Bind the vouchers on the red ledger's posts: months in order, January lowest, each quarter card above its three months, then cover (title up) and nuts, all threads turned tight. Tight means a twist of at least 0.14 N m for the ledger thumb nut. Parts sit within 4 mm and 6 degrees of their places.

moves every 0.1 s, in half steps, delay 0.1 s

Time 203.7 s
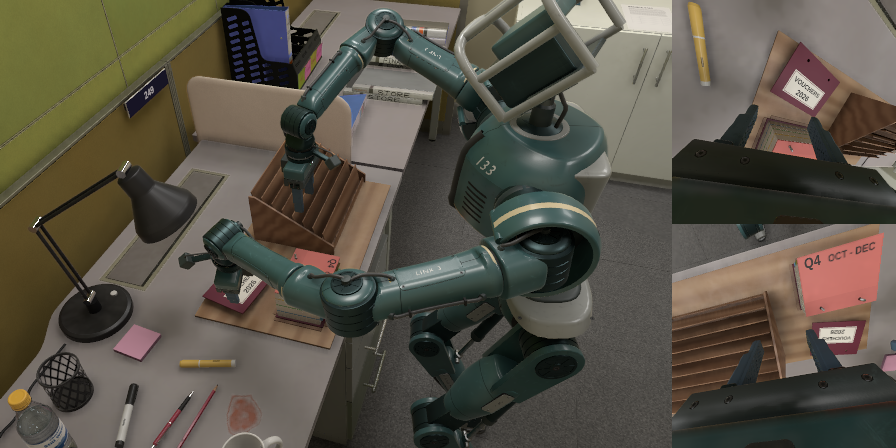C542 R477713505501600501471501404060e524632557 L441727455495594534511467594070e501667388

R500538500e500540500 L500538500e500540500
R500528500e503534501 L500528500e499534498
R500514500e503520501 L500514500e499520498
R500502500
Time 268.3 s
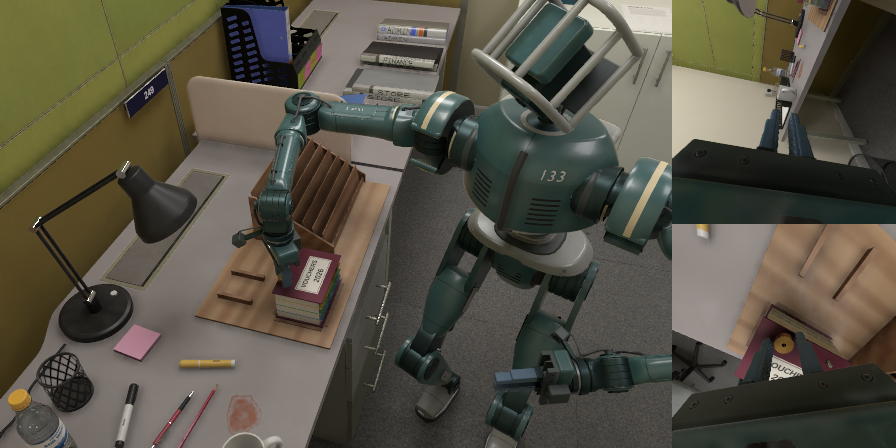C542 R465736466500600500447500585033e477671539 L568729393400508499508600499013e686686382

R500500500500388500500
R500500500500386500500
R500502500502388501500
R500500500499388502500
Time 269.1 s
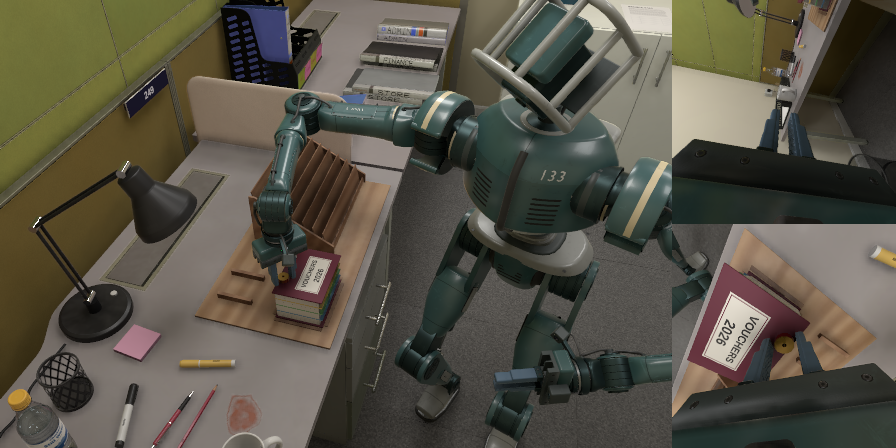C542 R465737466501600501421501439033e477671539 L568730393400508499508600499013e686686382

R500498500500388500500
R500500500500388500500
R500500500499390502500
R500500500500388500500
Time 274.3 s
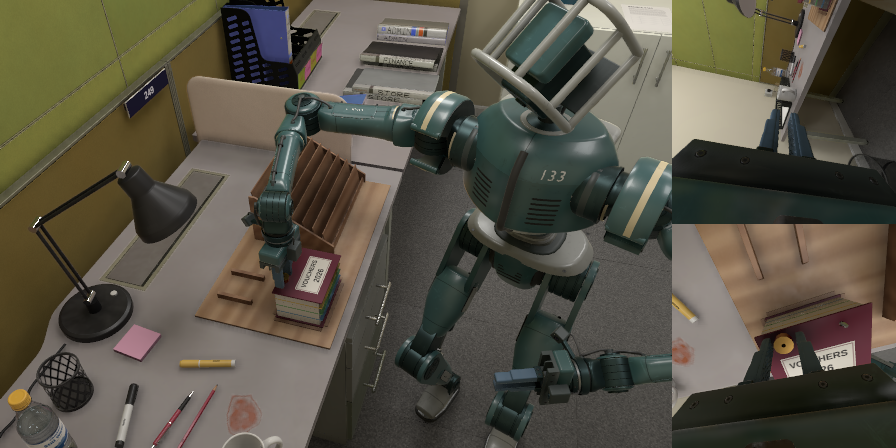C542 R465737466500600501527499596033e477672539 L568729393400508499508600499013e686685382

R500498500500388500500
R500500500500388500500
R500500500500388500500
R500500500500388500500e499498497
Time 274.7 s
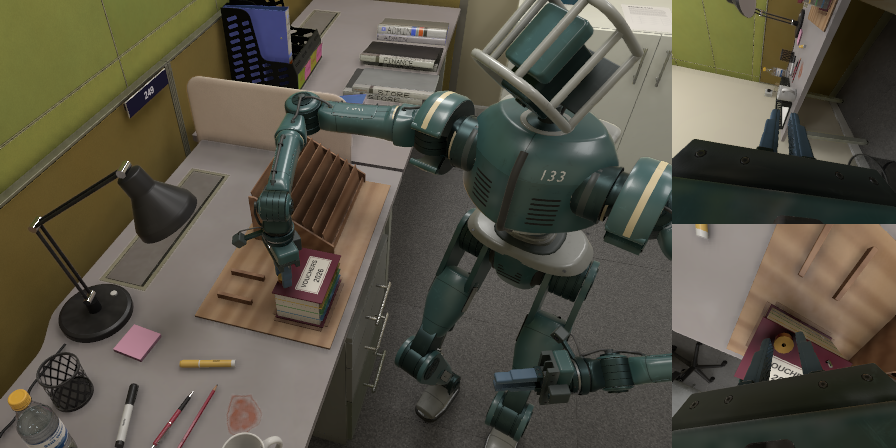C542 R465737466500600500447500585033e477671539 L568729393400508499508600499013e686686382

R500500500500388500500
R500500500500386500500
R500500500500386500500
R500500500500388500500e498494499
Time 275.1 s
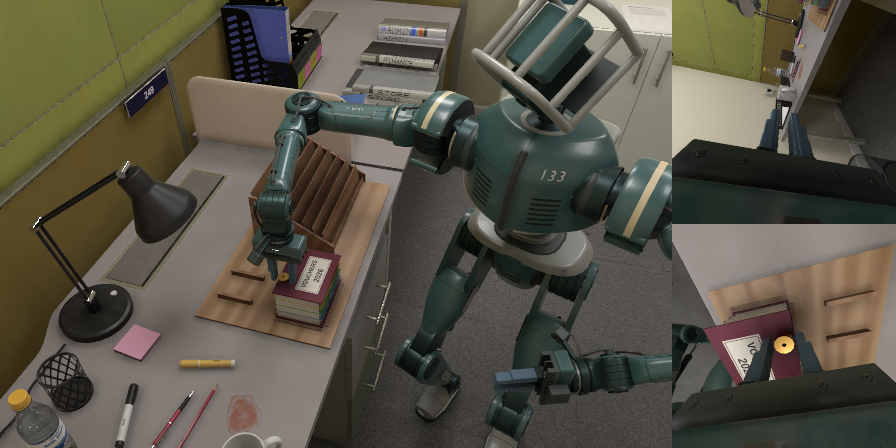C542 R465737466501600500402501517033e477671539 L568729393400508499508600499013e686685382

R500500500499388502500
R500498500499388502500
R500500500500390500500
R500500500500388500500
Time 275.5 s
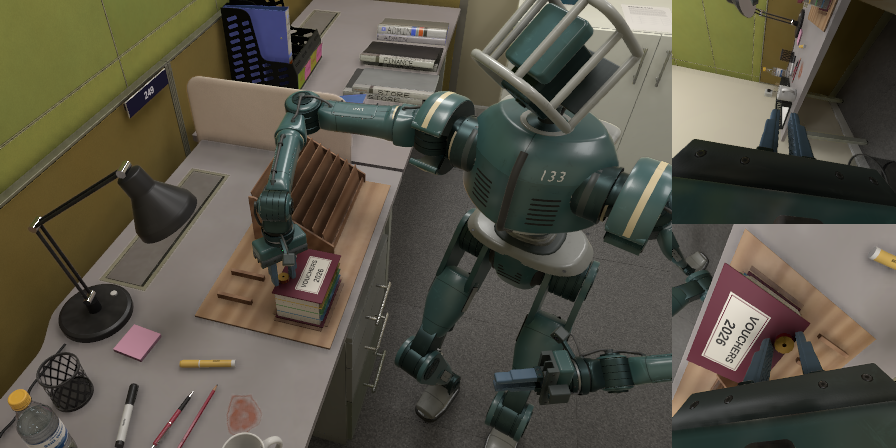C542 R465737466500600500421500439033e477671539 L568730393400508499508600499013e686686382

R500500500500388500500
R500500500500388500500e498492499
R500500500500390500500
R498500499499388502500
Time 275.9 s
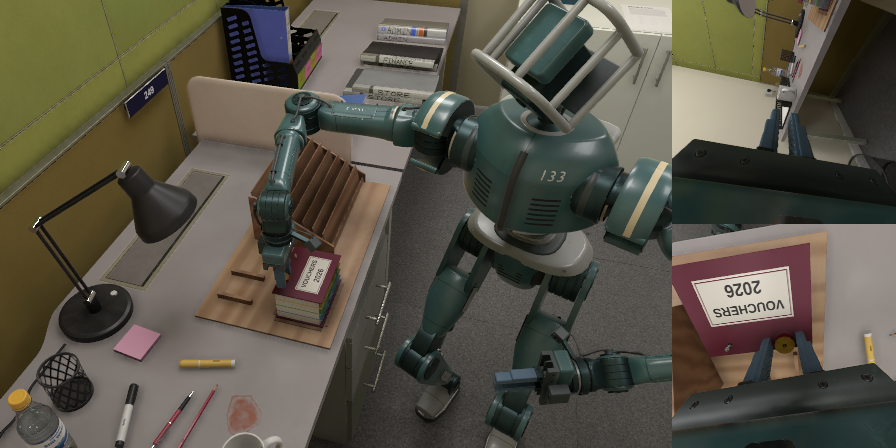C542 R465737466501600501491501400033e477671539 L568729393400508499508600499013e686686382

R500500500499386502500
R500500500500388500500
R500500500500394500500
R500500500500418500500
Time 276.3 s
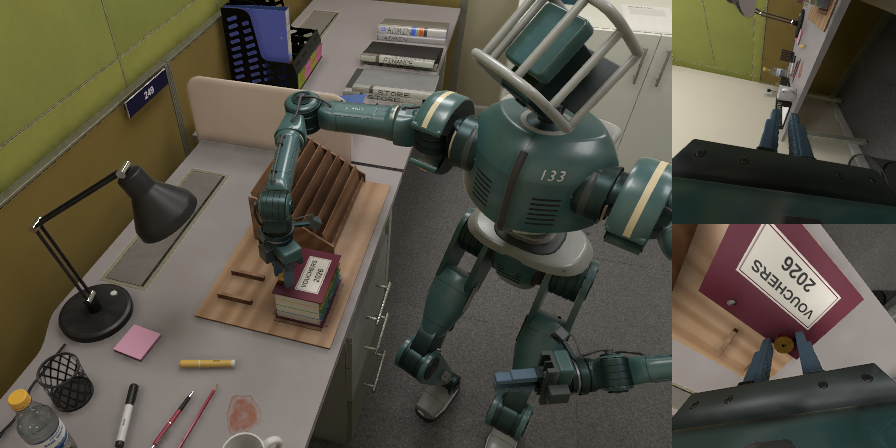C542 R465737466500600501568500427033e477671539 L568730393400508499508600499013e686685382

R500500500500448500467
R500500500500490500500
R500500500500528500500
R500500500500568500500e498492499
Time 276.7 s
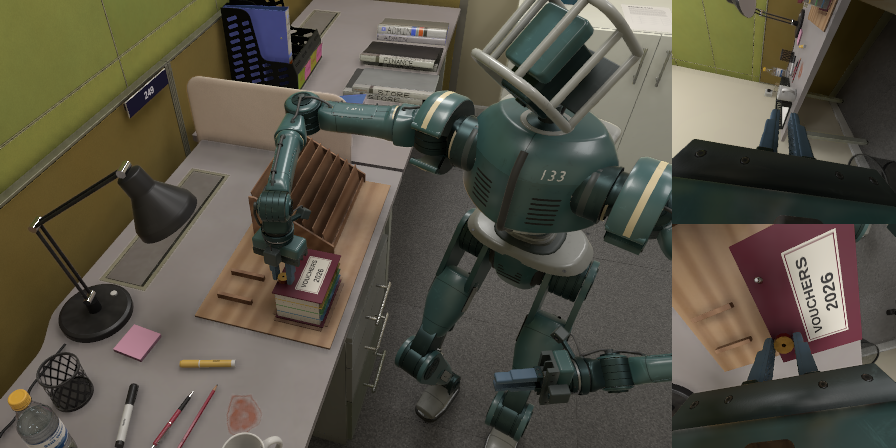C542 R465737466500600501591500458025e477671539 L568730393400508499508600499013e686685382

R500500500500598500500
R500500500500610500500
R500500500500610500500
R500500500500612500500
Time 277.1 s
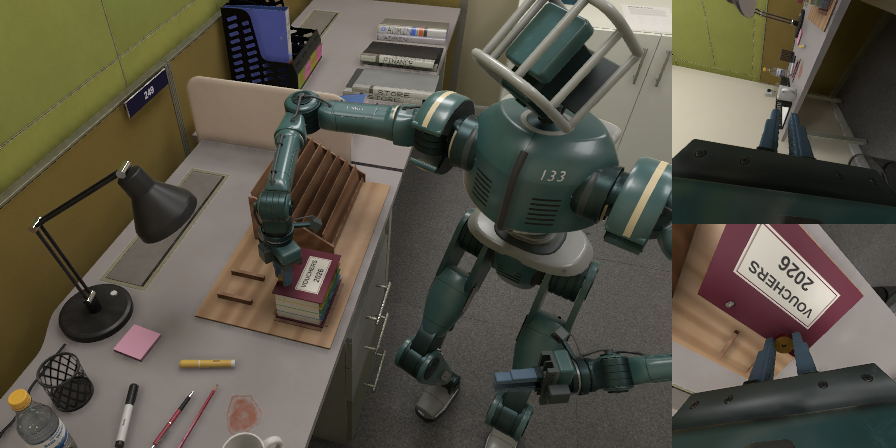C542 R465737466501600501548500413025e477670539 L568730393400508499508600499013e686685382

R500500500500612500500
R500500500500612500500
R500500500500612500500e498494499
R500500500500614500500
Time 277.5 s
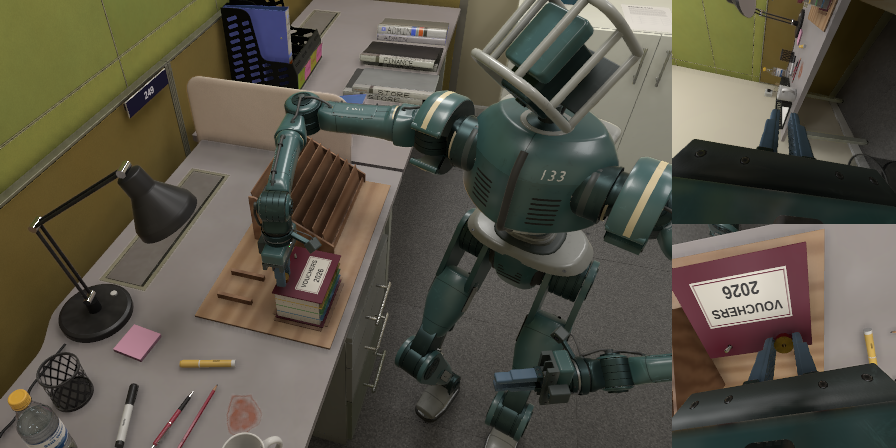C542 R465737466500600501469501405025e477671539 L568730393400508499508600499013e686685382

R500500500500612500500
R500500500500612500500
R500500500500612500500
R500500500500612500500
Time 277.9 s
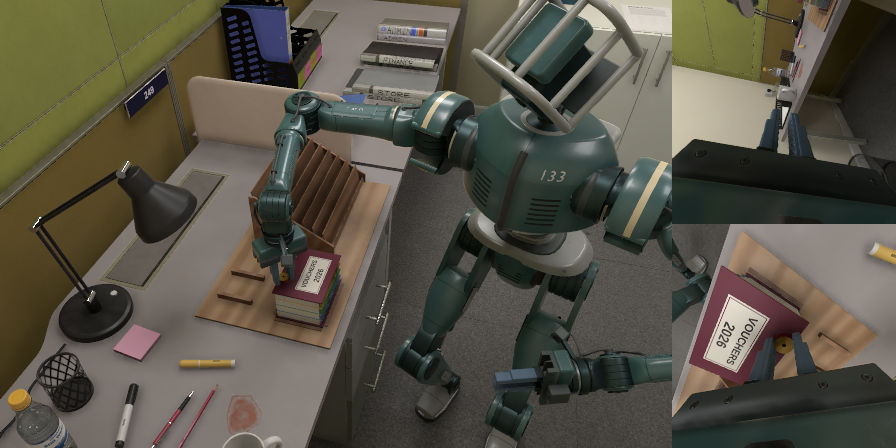C542 R465737466500600501408500460025e477671539 L568729393400508499508600499013e686686382

R500500500500612500500e499496502
R500500500500612500500
R500500500500612500500
R500500500500612500500
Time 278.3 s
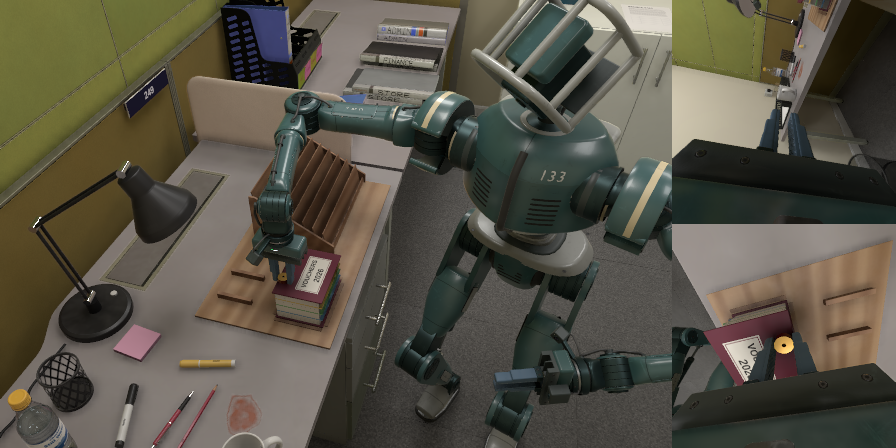C542 R465737466500600501409500540025e477671539 L568730393400508499508600499013e686686382

R500500500500612500500
R500500500500614500500e499494502
R500500500500612500500
R500500500500612500500
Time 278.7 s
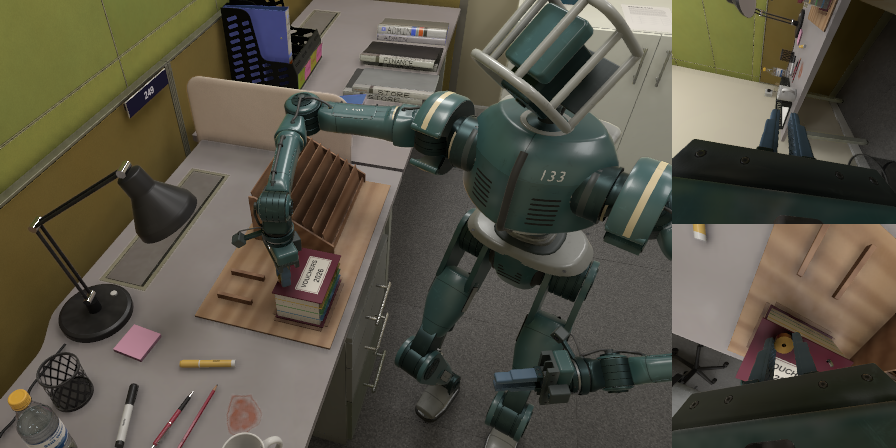C542 R465737466500600501468499595025e477671539 L568729393400508499508600499013e686686382

R500500500500612500500
R502500501500612500500
R500500500500614500500
R500500500500612500500
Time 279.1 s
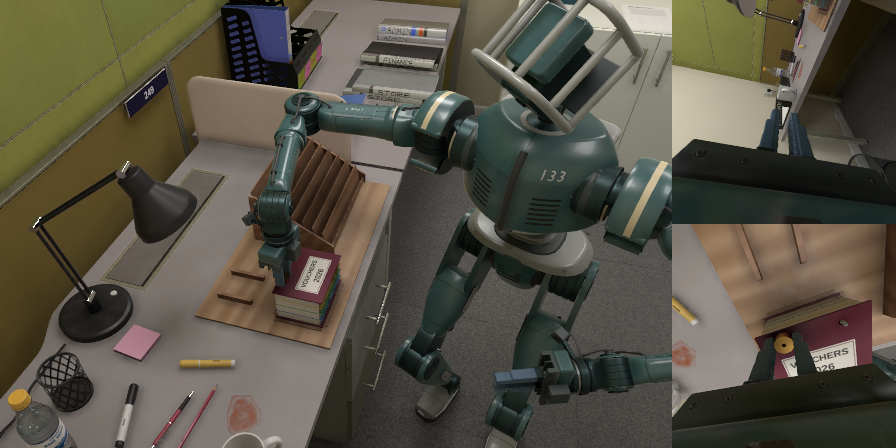C542 R465737466500600501548499588025e477671539 L568730393400508499508600499013e686686382

R500500500500608500500e499494502
R500500500500584500500
R500500500500554500500
R500500500500526500500
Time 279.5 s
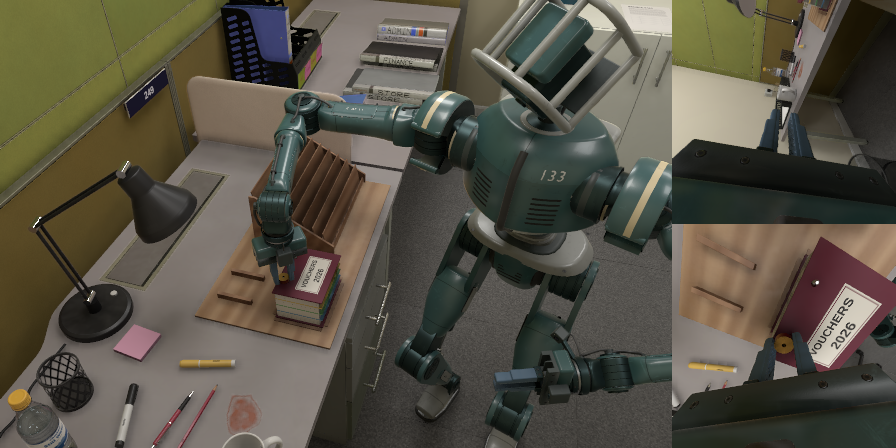C542 R465737466501600501595499532025e477671539 L568730393400508499508600499013e686686382

hold
hold
R500500500500484500510
R500500500500462500509
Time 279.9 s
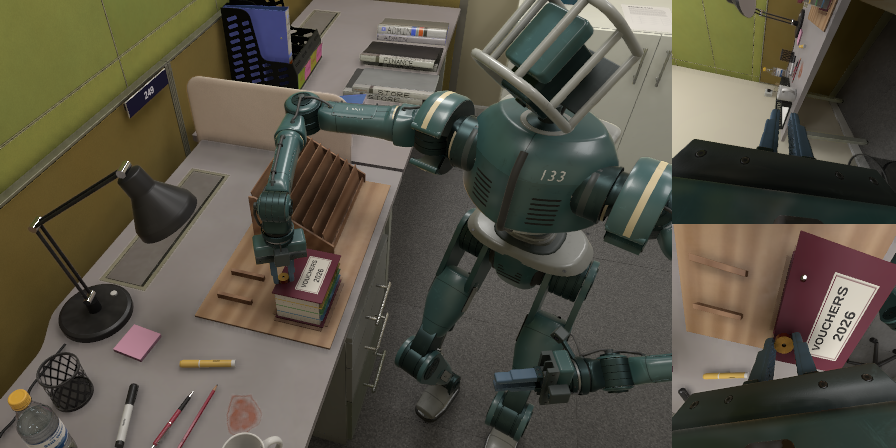C542 R465737466501600501598499520025e477671539 L568730393400508499508600499013e686686382

R500500500500430500500
R500500500500404500500
R500500500500390500500
R500500500500388500500
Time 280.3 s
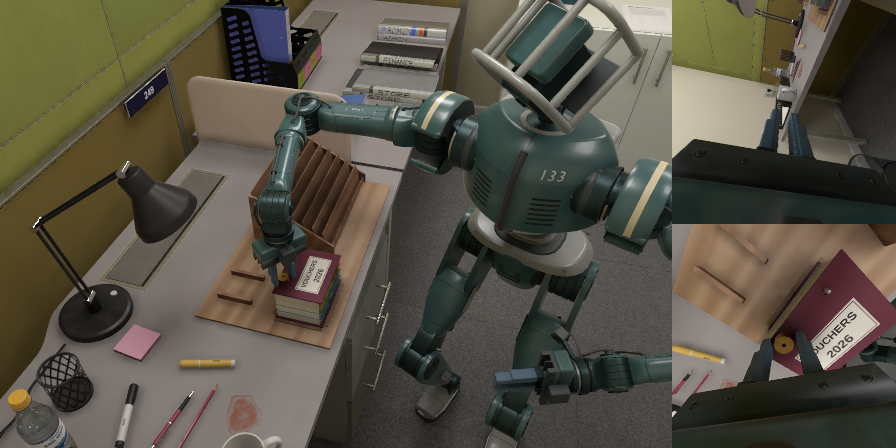C542 R465737466500600501577499563034e477671539 L568730393400508499508600499013e686686382

R500500500500388500500e499494502
R500500500500388500500
R500500500500390500500
R500502500500388500500
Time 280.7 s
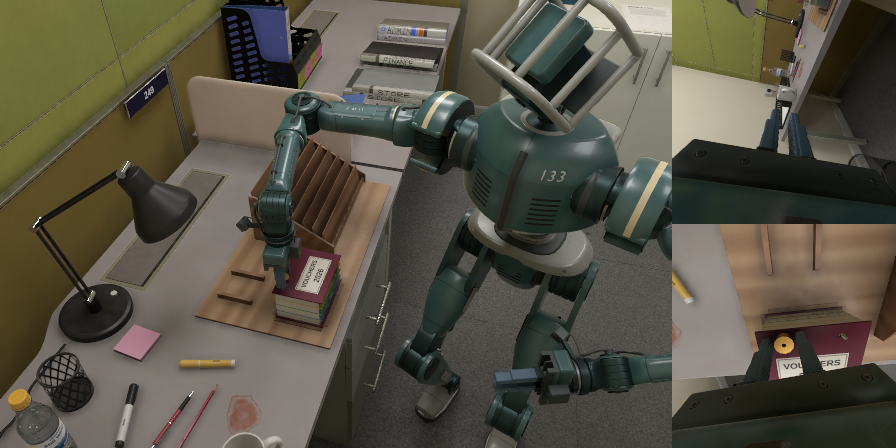C542 R465737466500600501506499600034e477671539 L568730393400508499508600499013e686686382

R500500500500388500500
R500500500500386500500e499494502
R500500500500386500500
R500500500500388500500
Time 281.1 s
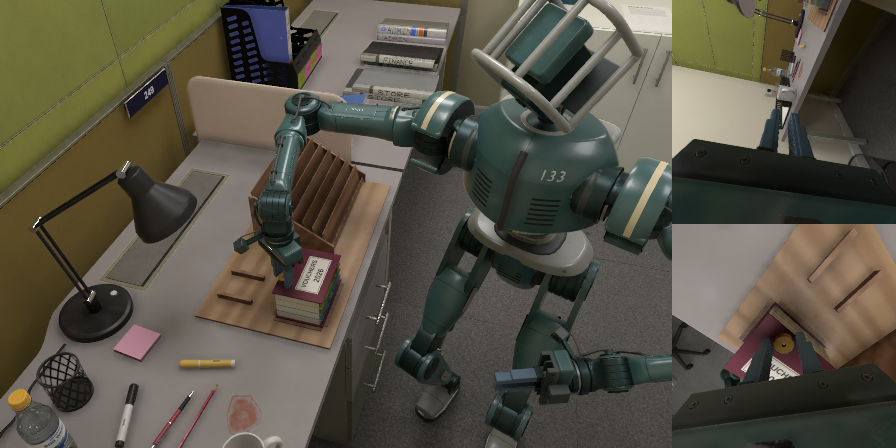C542 R465737466500600500430500572034e477671539 L568729393400508499508600499013e686686382

R500500500500388500500
R500500500500388500500
R500500500500388500500
R500500500500388500500e499494502
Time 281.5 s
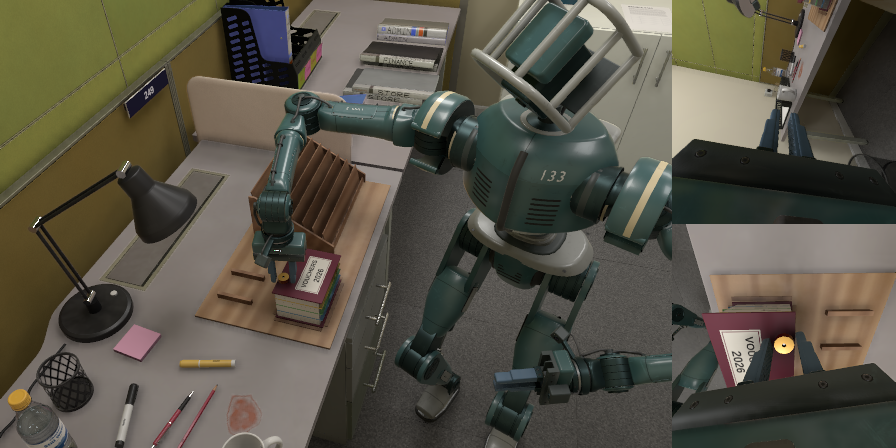C542 R465737466501600500400501497034e477671539 L568730393400508499508600499013e686686382

R500500500500388500500
R500500500499388502500
R500500500499388502500
R500500500500386500500
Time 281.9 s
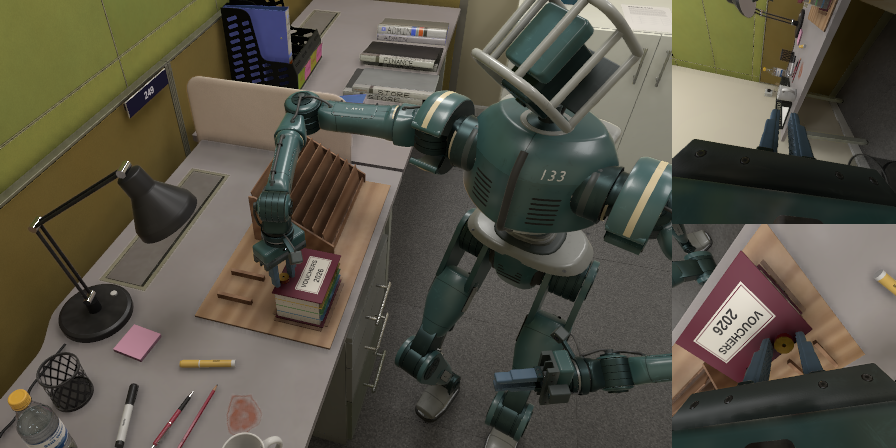C542 R465737466501600500435501424034e477671539 L568730393400508499508600499013e686685382

R500500500500386500500
R500500500500388500500e498494499
R500500500500388500500
R500500500500388500500
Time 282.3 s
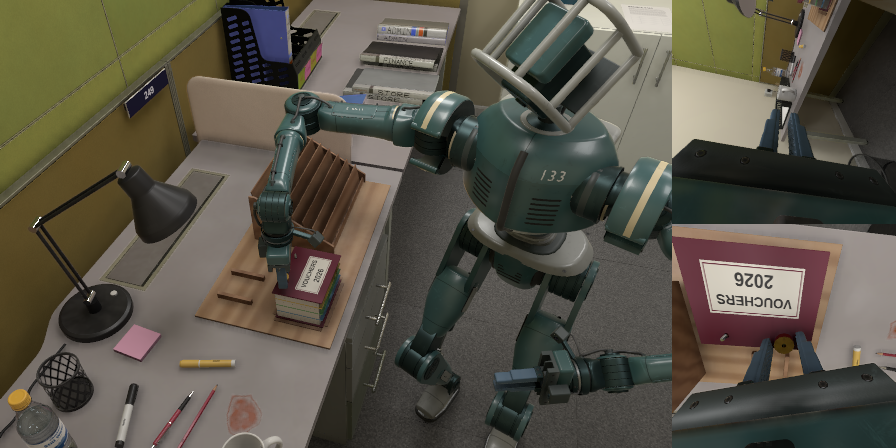C542 R465737466501600501513500401034e477671539 L568730393400508499508600499013e686686382

R500500500500388500500
R500500500499394502500
R500500500500416500500
R499500502500450500467
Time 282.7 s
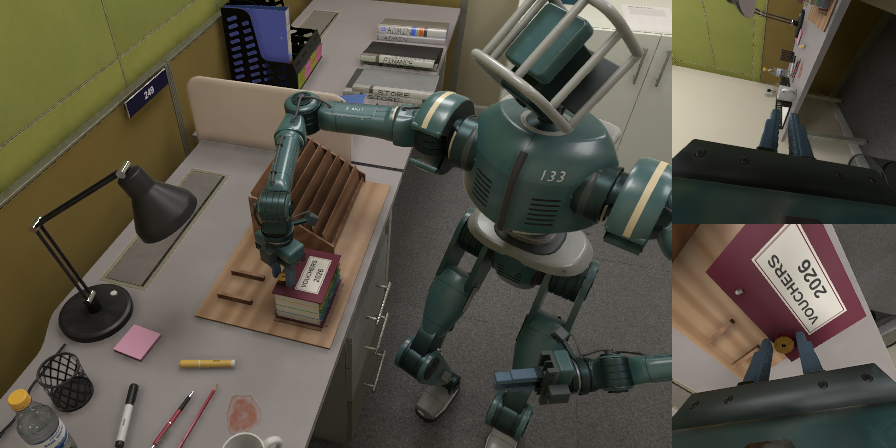C542 R465737466500600501581500441034e477671538 L568729393400508499508600499013e686686382

R500500500500490500500
R500500500500528500500
R500500500500568500500e499494502
R500500500500598500500
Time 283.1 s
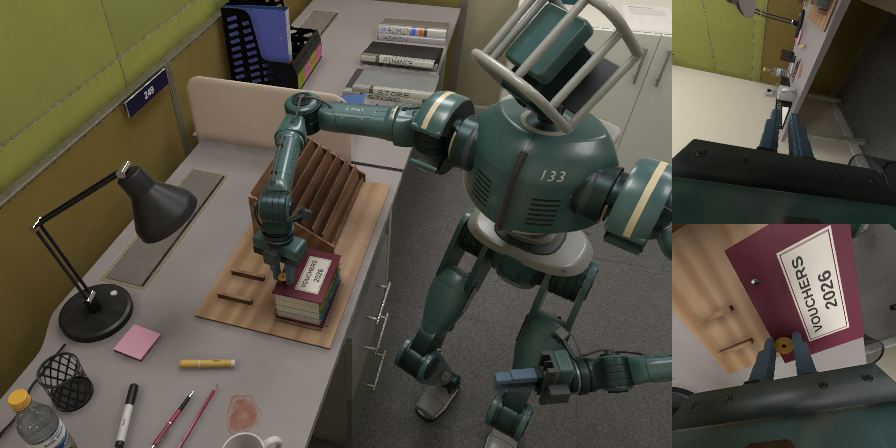C542 R465737466500600501587500451024e477671539 L568729393400508499508600499013e686686382

R500500500500610500500
R500500500500612500500
R500500500500612500500
R500500500500612500500e499496502
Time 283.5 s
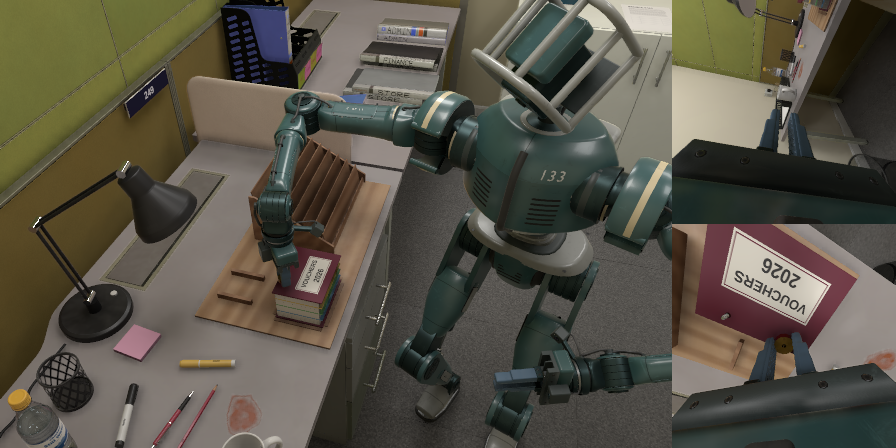C542 R465737466501600501529501404023e477671539 L568730393400508499508600499013e686686382

R500500500500612500500
R500500500500612500500
R500500500500612500500
R499500502500612500500
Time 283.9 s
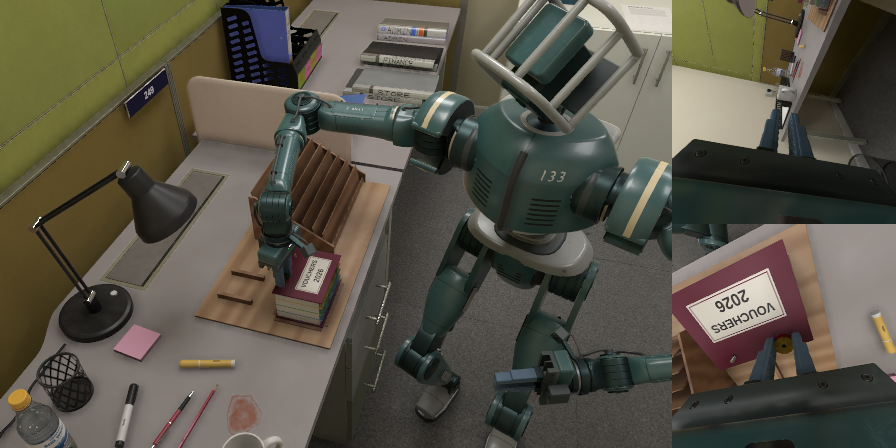C542 R465737466501600501449501414023e477671539 L568730393400508499508600499013e686686382

R499500502500612500500e499494502
R499500502500612500500
R500500500500612500500
R500500500500612500500
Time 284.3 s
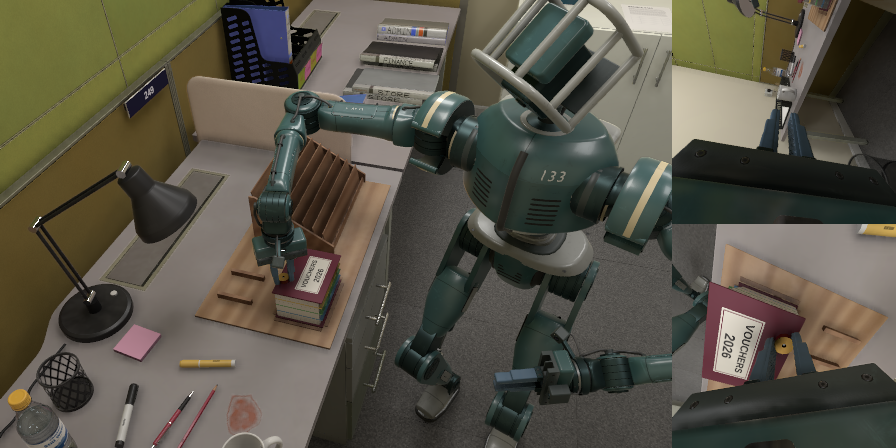C542 R465737466500600500402501479023e477671539 L568729393400508499508600499013e686686382

R502500501500614500500
R502500501500614500500
R502500501500610500500
R502500501500610500500e499494502
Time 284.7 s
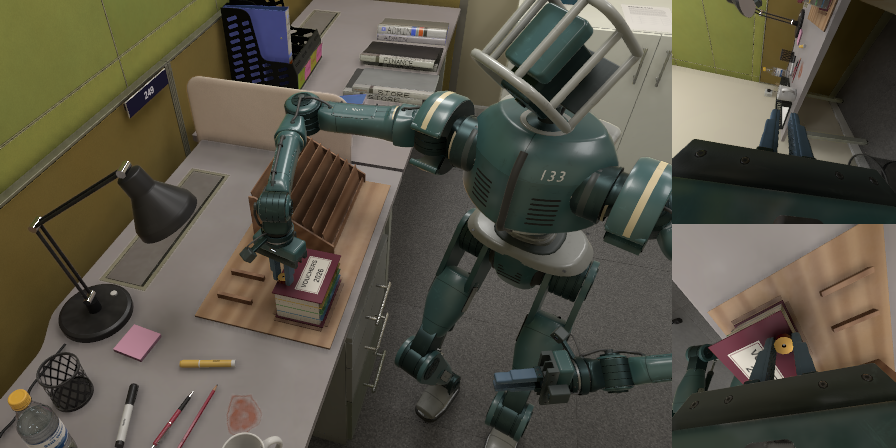C542 R465737466500600501419500559023e477671539 L568730393400508499508600499013e686686382

R502500501500612500500
R502500501500614500500
R502500501500610500500
R502500501500610500500
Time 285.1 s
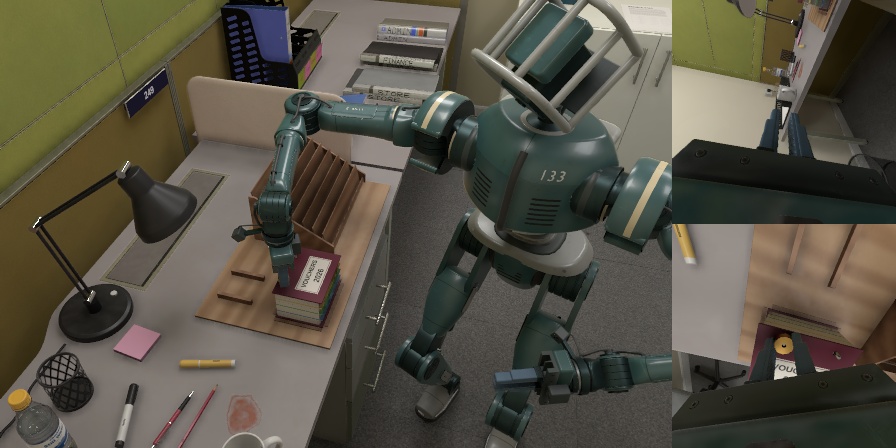C542 R465737466500600501489499599023e477671539 L568730393400508499508600499013e686686382

R502500501500612500500
R502500501500612500500e499494502
R502500501500612500500
R503500499500608500500
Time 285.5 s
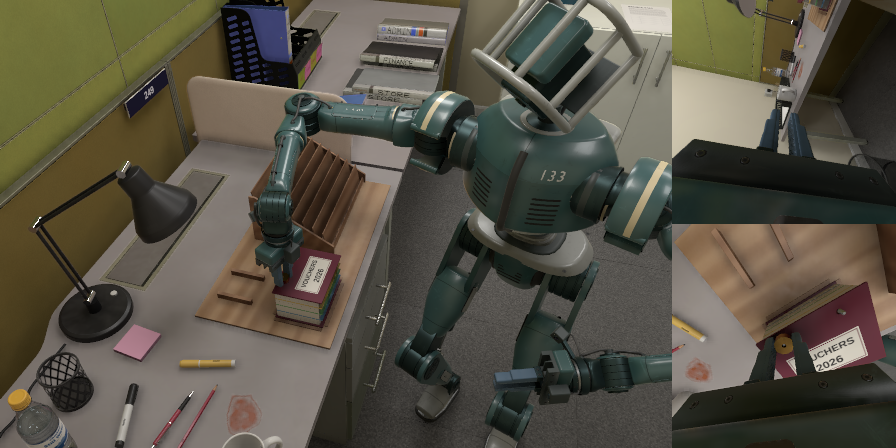C542 R465737466500600501565499576023e477671539 L568730393400508499508600499013e686686382

R501500498500584500500
R501500498500554500500
R500500500500526500500
hold
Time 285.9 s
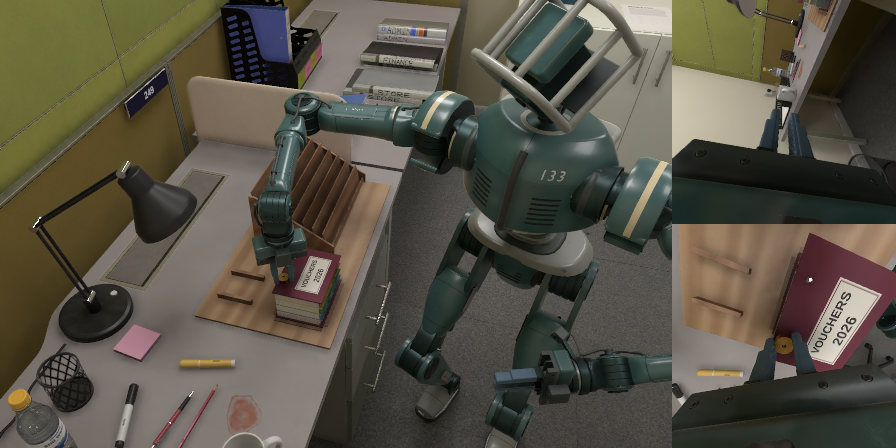C542 R465737466500600501597500524023e477671539 L568730393400508499508600499013e686686382

hold
R501500498500492500510
R501500498500476500500
R500500500500442500500
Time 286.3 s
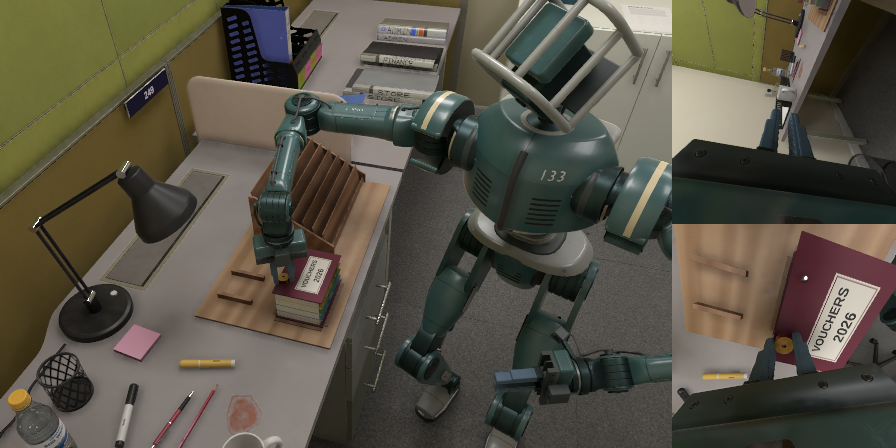C542 R465737466500600501597500523028e477672539 L568730393400508499508600499013e686686382

R499500502500408500500
R499500502500392500500e499492502
R500500500500388500500
R501500498500388500500
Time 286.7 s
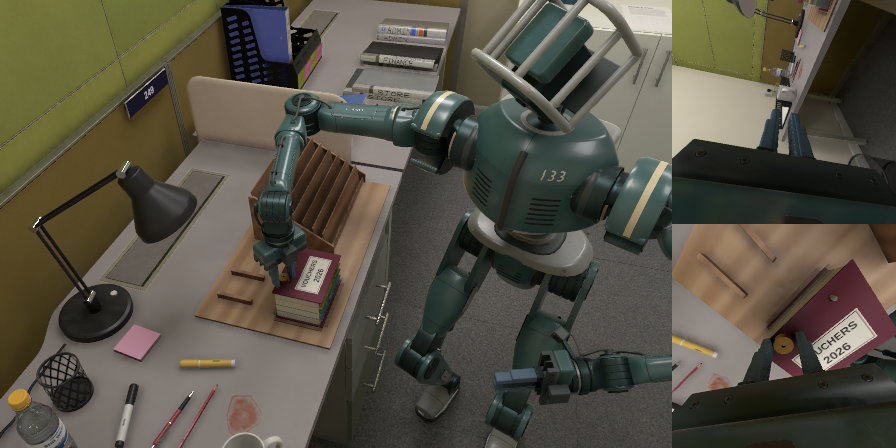C542 R465737466500600501568499573033e477671539 L568729393400508499508600499013e686685382

R500500500500388500500
R500500500500388500500
R500500500500388500500
R500500500500388500500
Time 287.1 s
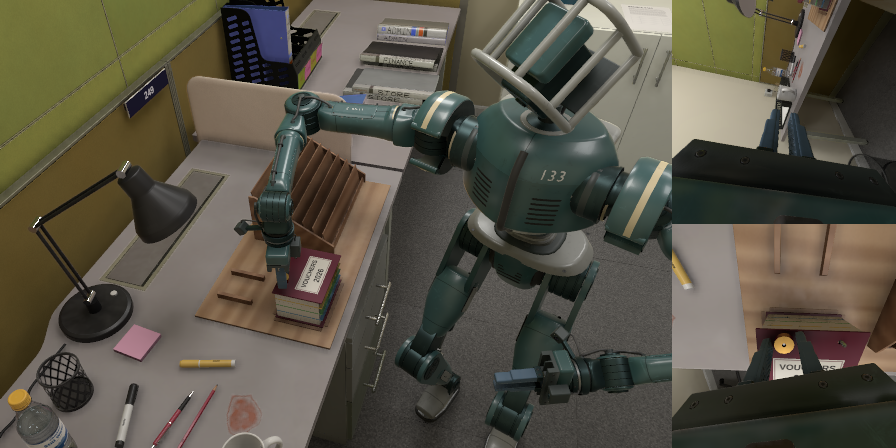C542 R465737466500600500492500600033e477671539 L568730393400508499508600499013e686685382

R500500500500388500500e498492499
R500500500500388500500
R500498500500388500500
R500500500500388500500
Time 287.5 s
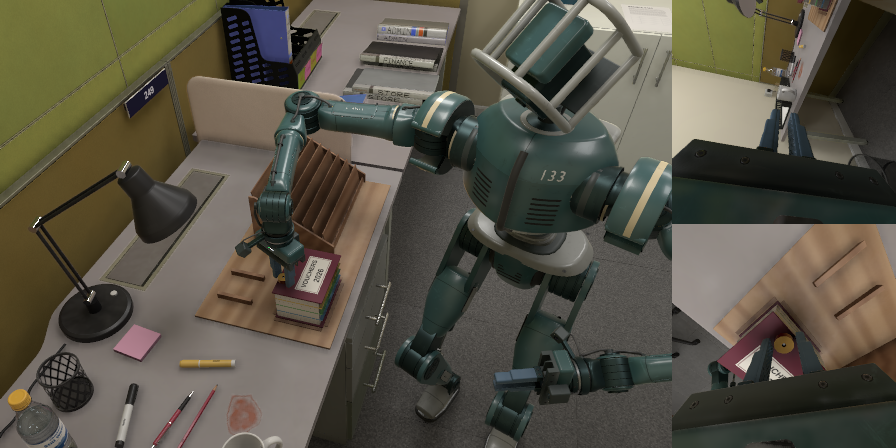C542 R465737466501600500421500561033e477671539 L568730393400508499508600499013e686686382

R500500500500388500500
R500500500500388500500
R500500500499388502500
R500500500499388502500
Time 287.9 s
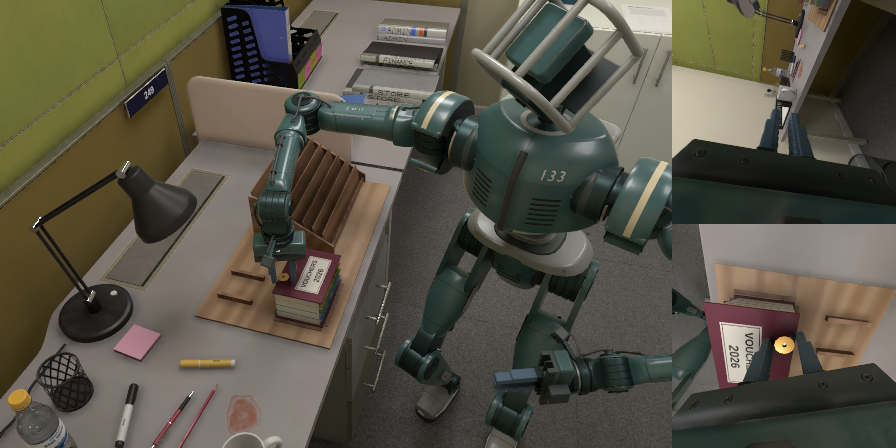C542 R465737466501600500401501483033e477671539 L568729393400508499508600499013e686686382

R500500500500388500500e498492499
R500500500500388500500
R500498500500394500500
R499500502500426500500
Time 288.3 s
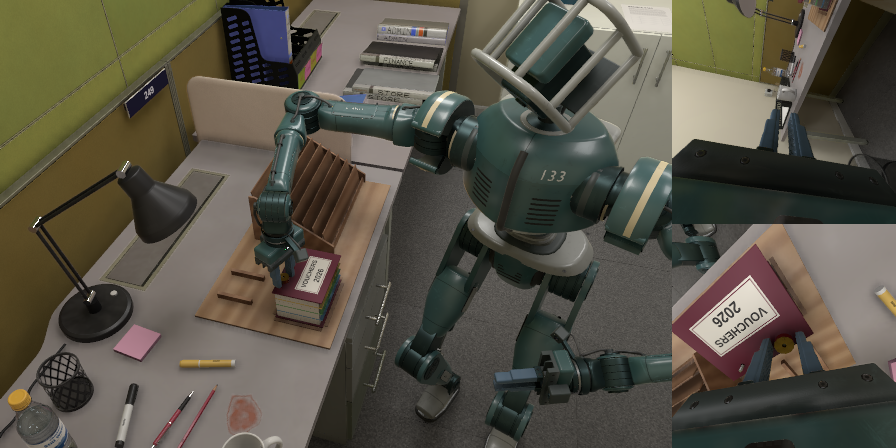C542 R465737466501600500446501416033e477670539 L568729393400508499508600499013e686685382

R500500500500464500467
R500500500500514500500
R500500500500554500500
R500500500500586500500
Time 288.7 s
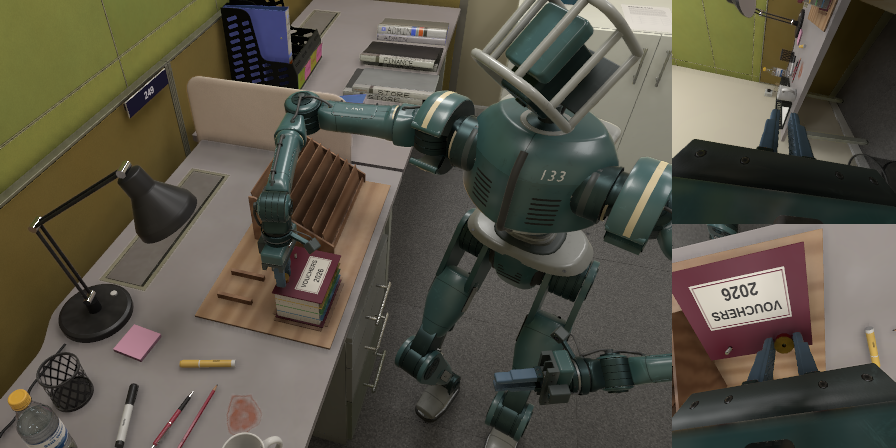C542 R465737466501600500472501404026e477671539 L568730393400508499508600499013e686685382

R500500500502604501500
R500500500502610501500e498494499
R500500500500614500500
R499500502500614500500
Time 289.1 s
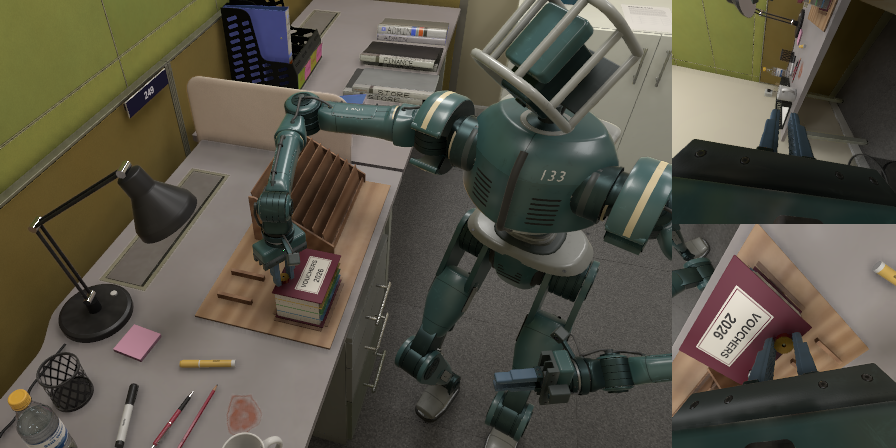C542 R465737466500600501416501445025e477671538 L568730393400508499508600499013e686685382

R499502502500612500500
R500502500500612500500
R500502500500612500500
R502502501500612500500
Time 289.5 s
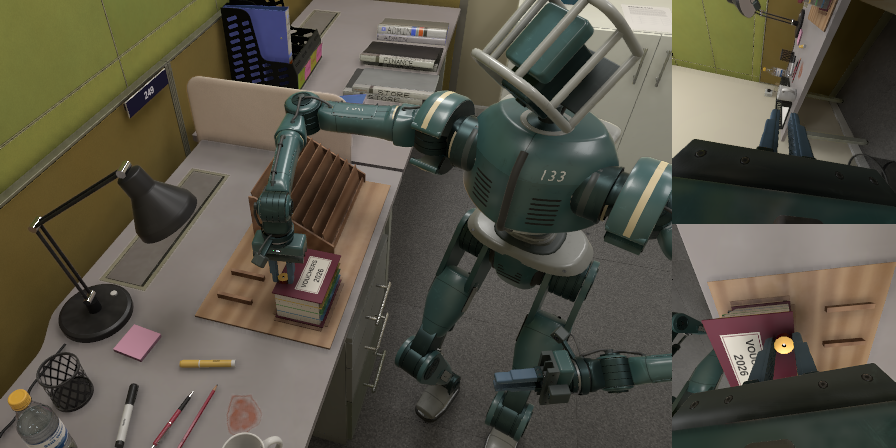C542 R465737466500600501403500526025e477671539 L568730393400508499508600499013e686685382

R502502501500610500500e499496502
R502502501500594500500
R502502501500580500500
R502502501500568500500
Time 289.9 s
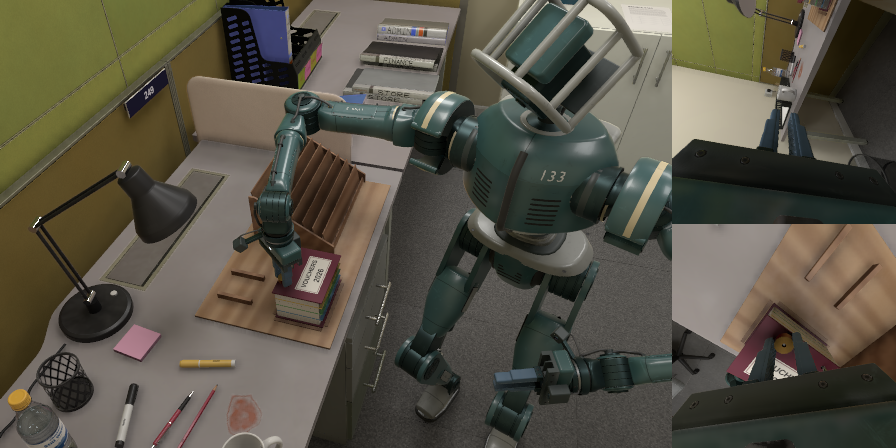C542 R465737466500600501449499586025e477671539 L568730393400508499508600499013e686686382

R502502501500560500500
R502502501501556498500
R502500501501556498500
R502500501500558500500
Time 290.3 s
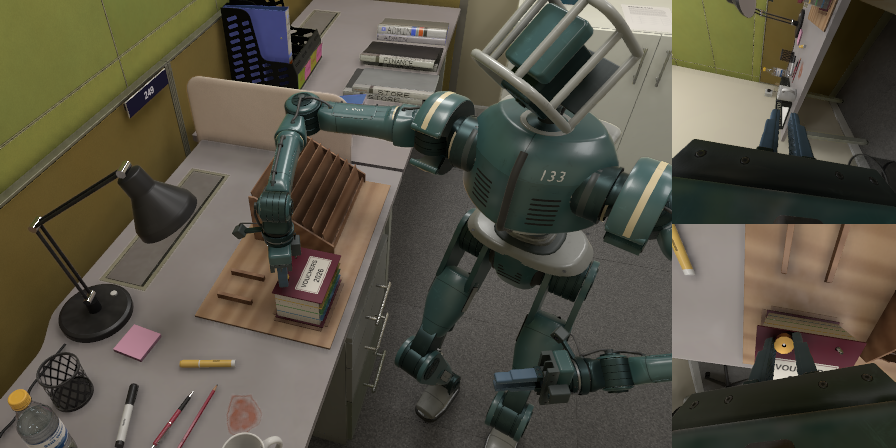C542 R465737466500600501494499600025e477672539 L568729393400508499508600499013e686686382

R500500500500556500500
R500500500500542500500e499492502
R500500500500528500500
R500500500500520500500
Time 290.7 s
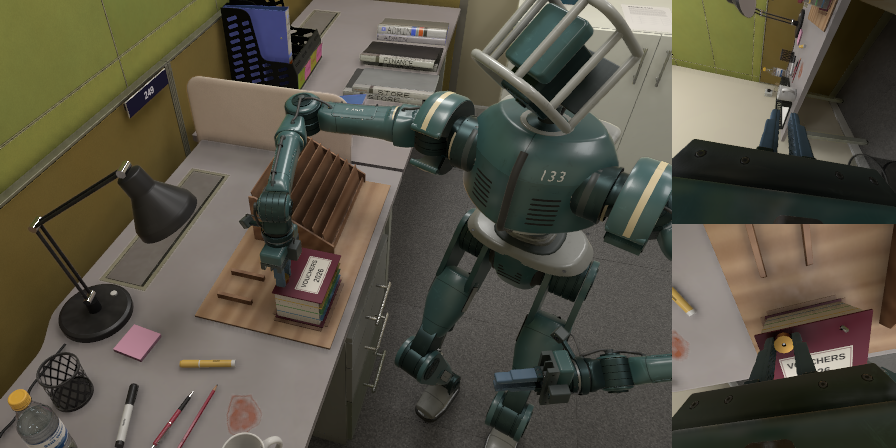C542 R465737466501600501531499595024e477671539 L568729393400508499508600499013e686686382

R500500500500520500500
R500500500500498500500
hold
hold
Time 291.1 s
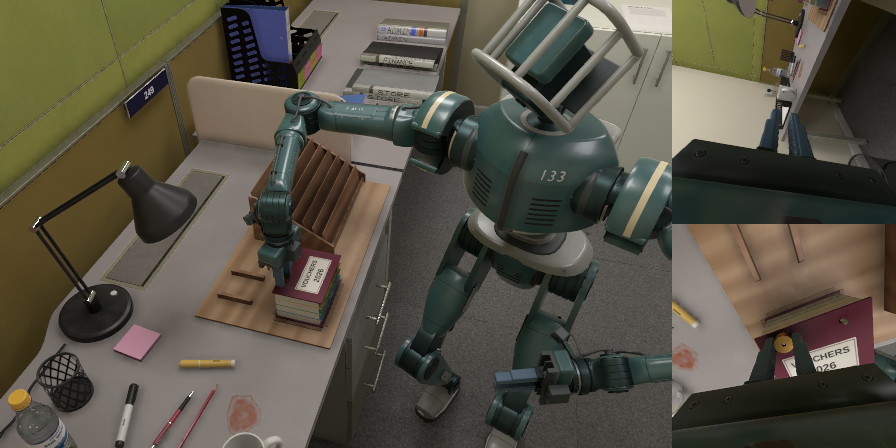C542 R465737466501600501540499592023e477671539 L568730393400508499508600499013e686686382

hold
hold
R500500500500520500500
R500500500500540500500
R500500500500532500500
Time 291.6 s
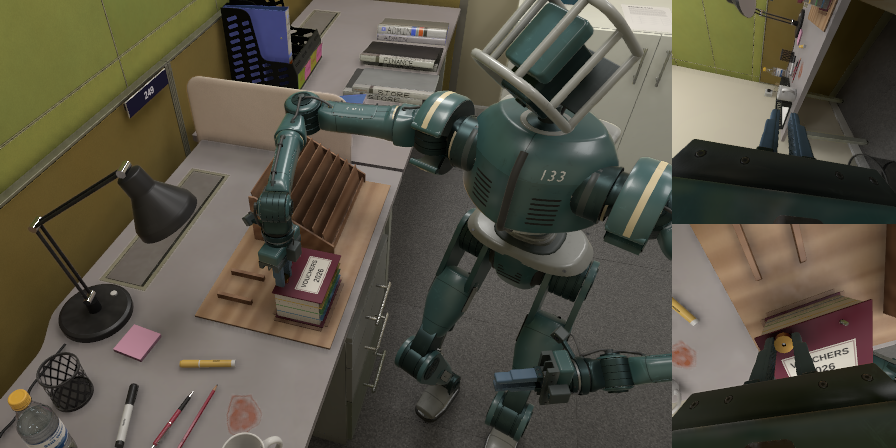C542 R465737466501600501543499590023e477671539 L568730393400508499508600499013e686686382

hold
hold
R500500500500500500513
R500498500500496500500
